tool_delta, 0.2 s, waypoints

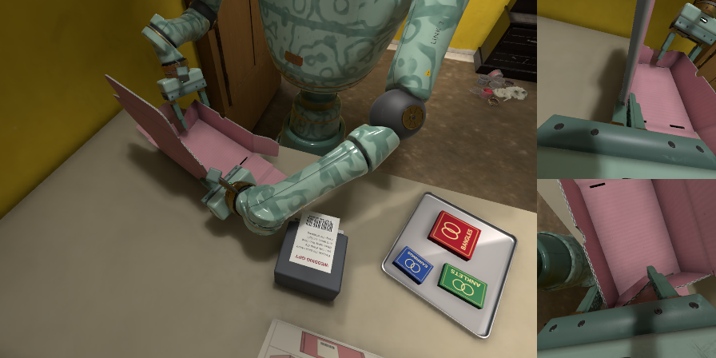R -223 476 570, 18 94 -29, -73 -7 -68, 70. L -164 488 357, -70 38 61, 63 -8 77, 3. Base. Camera 546, -3 81 59, 100 3 0

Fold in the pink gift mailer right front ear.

R481495447488498526496 L500499498502498502497 B500500500
